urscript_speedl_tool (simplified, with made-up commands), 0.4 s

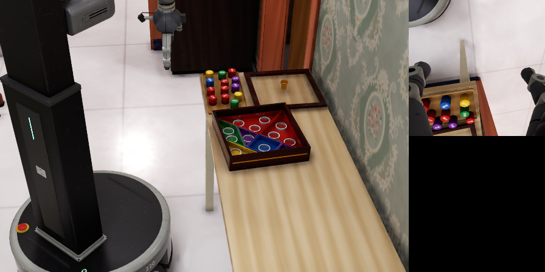R -129 1015 1881, 1 99 14, 4 -14 99, 142, tips 0 -84 177, 30 125 157, 0 81 179, -30 122 159. Base. Camera 1814, 0 60 80, 100 0 0

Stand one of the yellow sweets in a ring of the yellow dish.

speedl(in_tool([-0.065, -0.009, -0.001, 0.00, 0.03, -0.25]), a=5)
rq_move(62)
set_thumb([0.000, 0.023, -0.002])
set_index([0.000, 0.000, 0.000])
set_middle([0.000, -0.041, 0.000])
set_ring([0.000, 0.000, 0.000])
set_base([0.000, 0.000, 0.000])
